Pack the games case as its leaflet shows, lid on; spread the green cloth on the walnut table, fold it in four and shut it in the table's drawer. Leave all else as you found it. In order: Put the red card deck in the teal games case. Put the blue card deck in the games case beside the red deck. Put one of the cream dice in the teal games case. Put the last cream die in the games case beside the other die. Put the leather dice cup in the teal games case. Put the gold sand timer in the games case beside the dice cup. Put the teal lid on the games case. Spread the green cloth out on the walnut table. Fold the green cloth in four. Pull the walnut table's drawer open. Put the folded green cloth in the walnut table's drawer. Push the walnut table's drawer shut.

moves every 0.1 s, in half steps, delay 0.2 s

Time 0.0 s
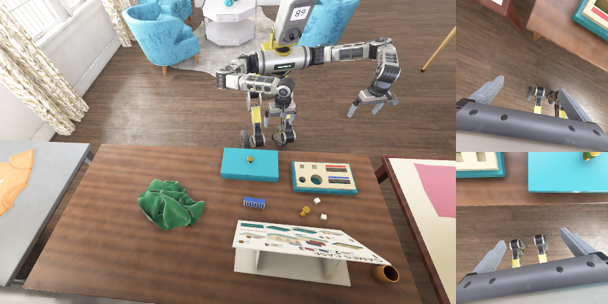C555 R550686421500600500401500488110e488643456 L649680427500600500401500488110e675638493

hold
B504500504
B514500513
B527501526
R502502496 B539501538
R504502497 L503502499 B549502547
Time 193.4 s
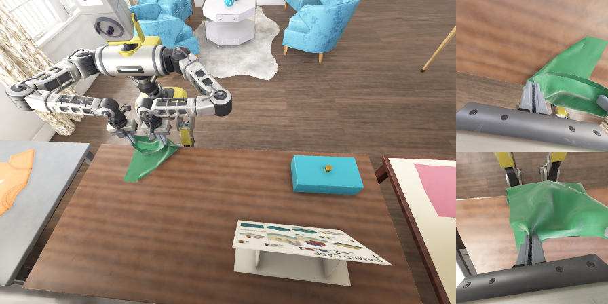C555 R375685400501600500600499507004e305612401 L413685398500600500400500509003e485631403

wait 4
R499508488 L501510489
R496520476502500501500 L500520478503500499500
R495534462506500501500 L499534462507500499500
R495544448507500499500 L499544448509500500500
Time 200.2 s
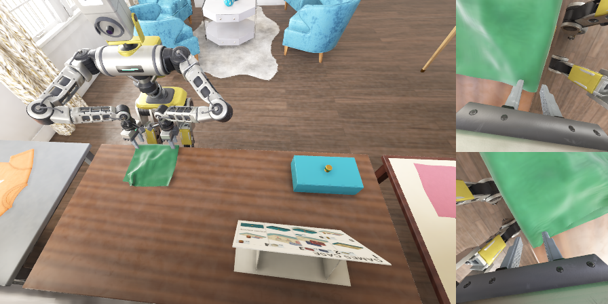C555 R365715419498599490475490404041e303635402 L413715416499600491508509599035e483646406

R497510483 L499510484
R499504484 L499504484
R501502489 L499502488
R500504496500500500497 L500504496500500500497
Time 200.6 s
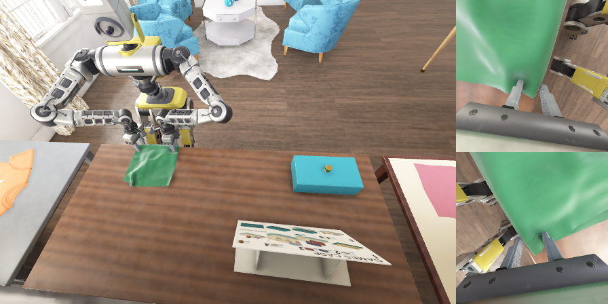C555 R365720417497599490474490404041e303637403 L413720415499599490508510599035e483648407

R500504500 L500504500
R500502500500500500494 L500504500500500500494
R497502496 L500504496
R497502492500500500490 L500502491500500500490
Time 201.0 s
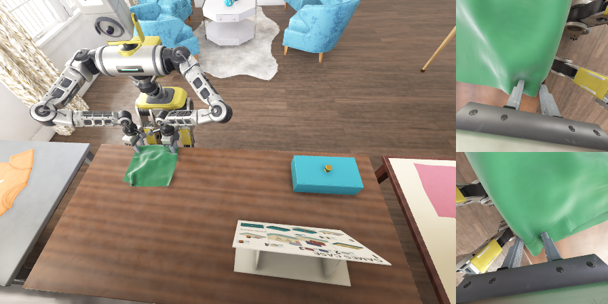C555 R365721416498599490474490404038e303637403 L413721413499599490508510599032e483648407

R496502489500500500490 L499502488500500500490
R496504489500500500490 L500502491500500500491
R496504494500500500490 L503502495501500498491
R496504498500500500494 L504504496501500498495
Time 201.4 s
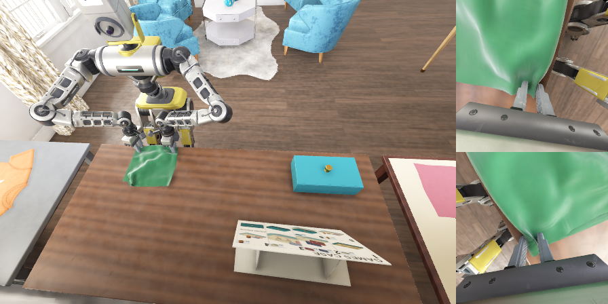C555 R365721415498599490474490404022e302637403 L413721412498599490509510599018e483648407

R497504496500500500494 L502504496498500499495
R499506497
R498506499
L503504499
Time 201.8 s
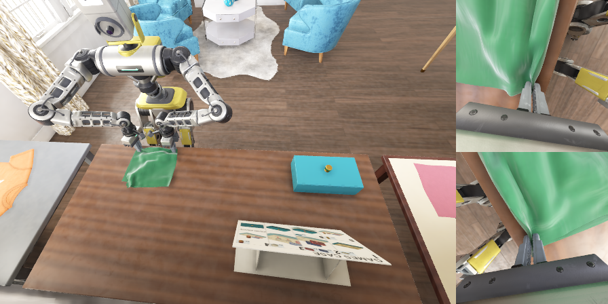C555 R364720414498599489474489404006e302636403 L413721411498599490509510599005e483647406

L503504499501500498490
hold
hold
R496504498
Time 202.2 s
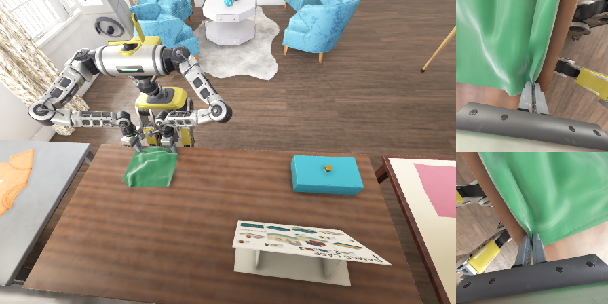C555 R364720414498599489474489404006e302636403 L413721411499599489509511599004e483648406

R498502499 L502500501
R498500499 L502498501
R498500499502502501490
hold
R498502499499500502500
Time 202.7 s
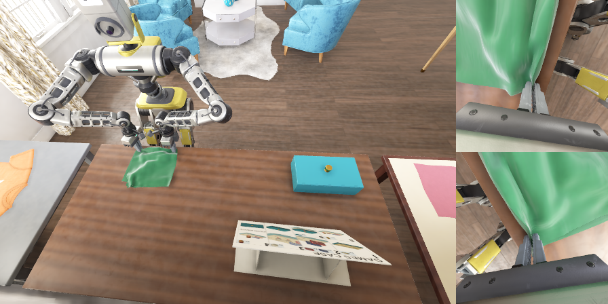C555 R364720414498599490474490404006e301636403 L413720411499599490509511599004e483647406

hold
hold
hold
R500488496500496500500 L501486494
R500470491497492501500 L500468487497500501500
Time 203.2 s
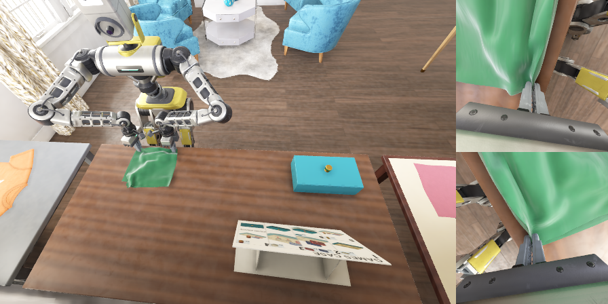C555 R364720414498599489474489404004e302636403 L413720411499599489509511599004e483647406

R499450484495488502500 L499446479495500502500
R499432479494484504500 L501430476493500501500
R502420474492484503500e496434496 L500422469491500500500
R500418469490486502500e493432501 L501420462491500500500e504448488
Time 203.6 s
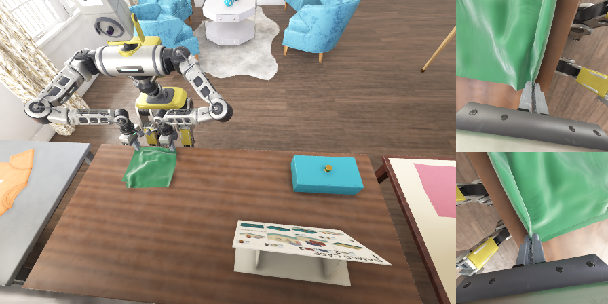C555 R364714412498599487479487403004e301632403 L413714409498599487509513599004e484644406

R500418460490490502500 L500416455489500499500
R499414453488494501500 L498412450488500501500
R499412444486496502500 L501412445487500500500
R500410437484498501500 L502412438484500501500
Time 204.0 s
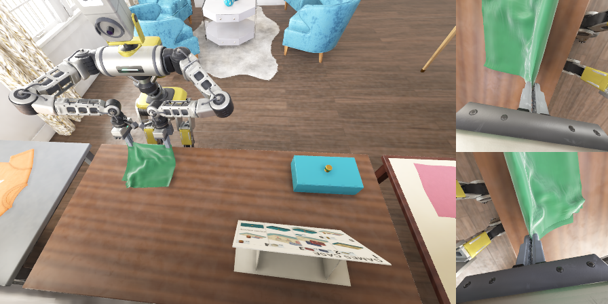C555 R364696405498598481490481402004e299617403 L413696401498598480509520598004e485633403

R500412433486500502500 L500414433484500501500
R500418428486500502500e495450515 L498418428487500500500
R499424421486500502500 L499424421488500501500
R497430416488500501500 L499430417488500501500
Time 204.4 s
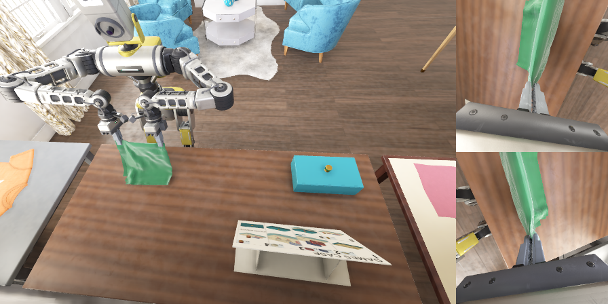C555 R364676392497596470491470405004e296606406 L412676387497595470509530595004e486623403

R497436411488500501500 L499436412488500501500
R497444407488500501500 L497442407488498501500e487474491
R498456405491500500500 L496456404e476476486
R495466406 L496468404496500500500
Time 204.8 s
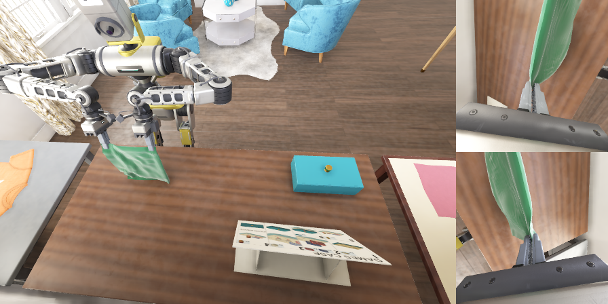C555 R363661374496593462492462408004e295599409 L412660369497593462508538592004e485616402

R495480412496500500500 L496480413
R495490424e521502488 L497490425
R497496447 L497498447
R498500468 L498500468
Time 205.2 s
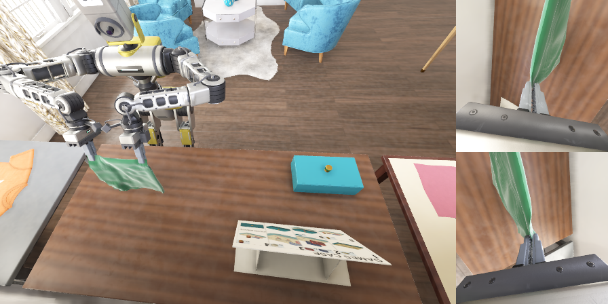C555 R362653354496591459492459409004e299598407 L410653349496591459508541591004e479613399

R498502486 L498500486
hold
L500502500497500501500
hold
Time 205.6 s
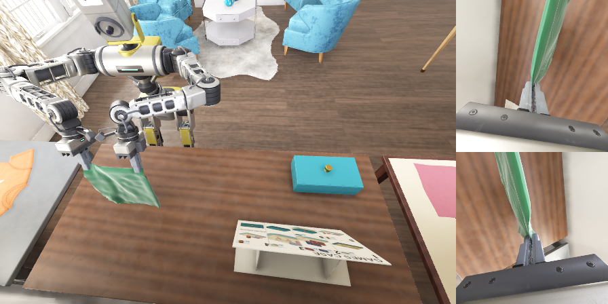C555 R361653345496591458492458410004e301599405 L410652341496591459508541591004e475613397

L502500501
hold
hold
hold
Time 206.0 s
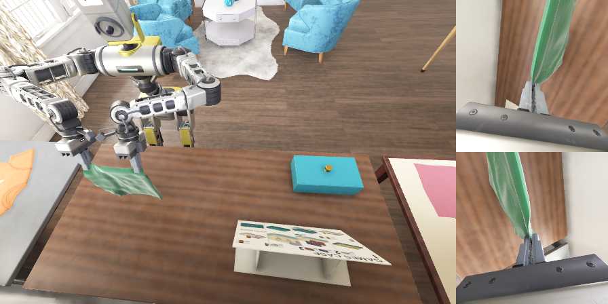C555 R361653345496591458492458410004e301599405 L410652341496591458508542590004e476613397

hold
hold
hold
hold
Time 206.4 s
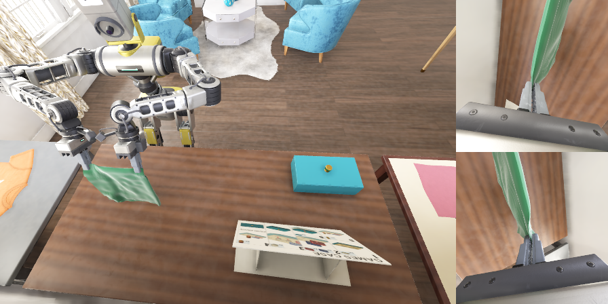C555 R361653345496591458492458410004e301599405 L410652341496591458508542590004e476613397

hold
hold
hold
hold
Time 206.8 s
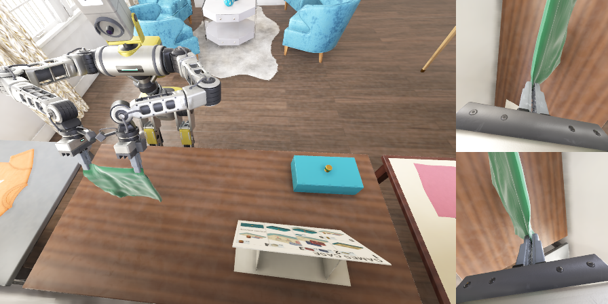C555 R361653345496591458492458410004e301599405 L410652341496591458508542590004e476613397

hold
hold
hold
hold
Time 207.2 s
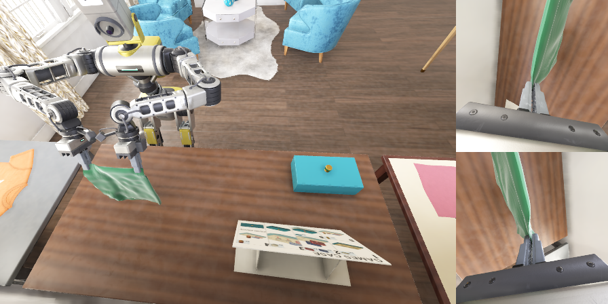C555 R361653345496591458492458410004e301599405 L410652341496591458508542590004e476613397

hold
hold
hold
hold
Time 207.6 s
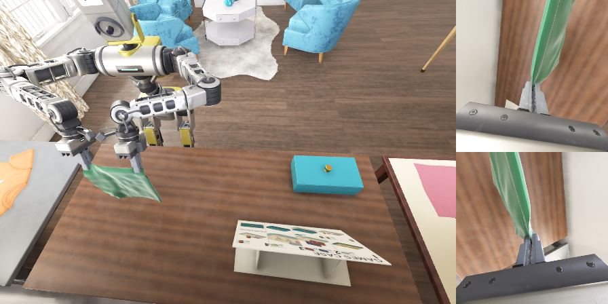C555 R361653345496591458492458410004e301599405 L410652341496591458508542590004e476613397

hold
hold
hold
R501512512 L501512512498500499500
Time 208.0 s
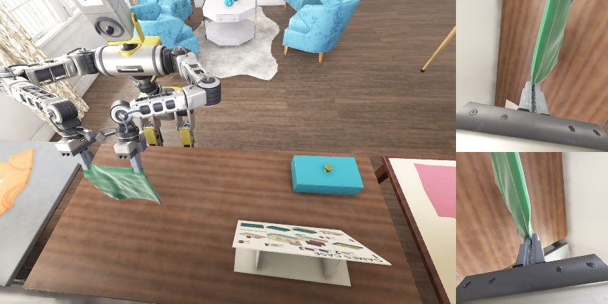C555 R361653345496591458492458410004e301599405 L410652341496591458508542590004e476613397

R503526526497500501500 L501528525
R502544541495500502500 L504546542496500500500
R504556555493500501500 L504558555494500499500
R503564562493500501500 L505564561494500499500
